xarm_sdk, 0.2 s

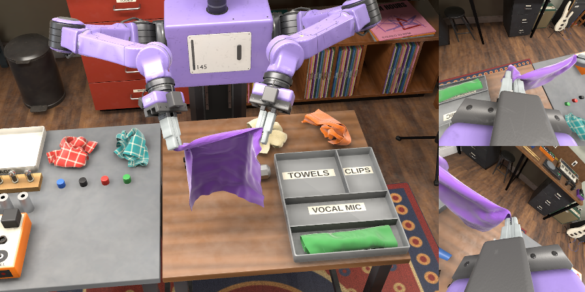R 622 -143 319, 80 17 -57, 51 -68 52, 2. L 623 61 320, 73 -35 -59, -43 -90 0, 6. Base. Camera 1461 -80 1177, -69 4 -72, 8 100 -2
right.set_servo_cartesian([621.8, -142.7, 318.7, 137.5, -39.3, 66.9])
right.set_gripper_position(18)
left.set_servo_cartesian([623.0, 61.4, 319.7, 179.7, -53.6, -25.2])
left.set_gripper_position(56)
base.move(0.0, 0.0, 0.0)

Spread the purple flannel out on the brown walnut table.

right.set_servo_cartesian([629.7, -142.0, 316.7, 134.2, -40.0, 67.5])
right.set_gripper_position(27)
left.set_servo_cartesian([631.1, 59.9, 317.8, 179.0, -55.1, -23.6])
left.set_gripper_position(45)
base.move(0.1, 0.0, 0.0)
